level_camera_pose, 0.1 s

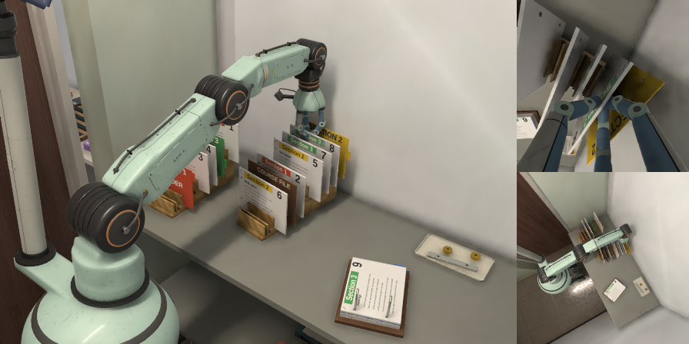R 154 726 1394, 5 100 4, 73 -6 68, 2, tips 0 -11 146, 7 5 146, -6 5 145. Base. Camera 949, 0 53 85, 100 0 0
R539681599505600504573494568002t500500500i500500500m500500500 B500500500

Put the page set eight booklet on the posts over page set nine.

R538680598505600504573494568035t500530477i467480467m532481469
